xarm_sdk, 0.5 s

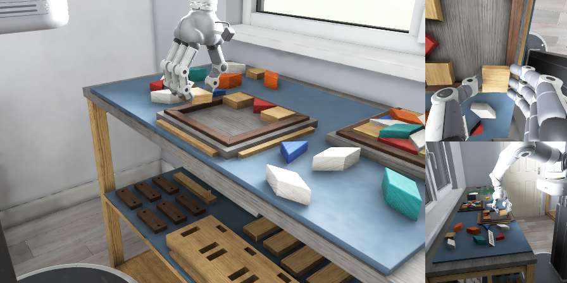R 421 -116 96, -14 0 -99, -99 3 14, 53, tips 0 -40 176, 30 37 178, 0 37 178, -30 37 178. Base. Camera -117 -844 375, 57 71 -42, 78 -63 0
arm.set_servo_cartesian([420.5, -115.7, 96.0, 172.0, -0.1, -91.7])
arm.set_gripper_position(297)
arm.move_thumb(0.0, -39.5, 175.7)
arm.move_index(30.3, 36.9, 178.2)
arm.move_middle(0.0, 36.9, 178.3)
arm.move_ring(-30.3, 36.9, 177.8)
base.move(0.0, 0.0, 0.0)

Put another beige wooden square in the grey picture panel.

arm.set_servo_cartesian([421.6, -117.2, 82.4, 171.3, -0.2, -91.2])
arm.set_gripper_position(216)
arm.move_thumb(0.0, -27.9, 173.3)
arm.move_index(30.3, 30.7, 177.2)
arm.move_middle(0.0, 30.1, 177.2)
arm.move_ring(-30.3, 31.0, 176.8)
